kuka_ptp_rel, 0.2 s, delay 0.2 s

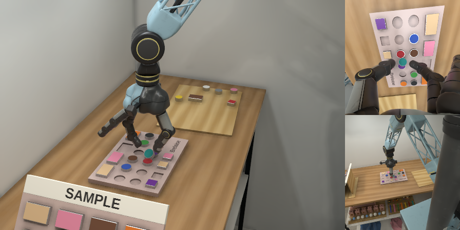R joints -9 44 0 101 0 35 30, 726 109 73, 0 0 -100, 94 -34 0, 36, tips 0 -31 176, 30 124 157, 0 28 178, -30 124 157. Torso joints 532. Camera 583 1146 694, 7 -89 -46, -100 -9 3

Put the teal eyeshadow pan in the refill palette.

PTP_REL {A1 -0.47, A2 -0.06, A3 -0.61, A4 0.20, A5 0.03, A6 -0.17, A7 1.05}
